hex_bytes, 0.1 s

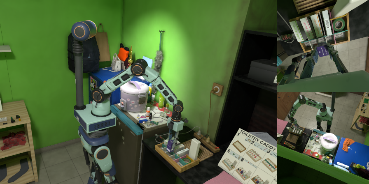R 299 846 1186, 0 100 -1, 55 -1 -83, 34. Base. Camera 920, 3 38 93, 100 -8 0

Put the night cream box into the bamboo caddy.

8127FF859814814801FD5800800800
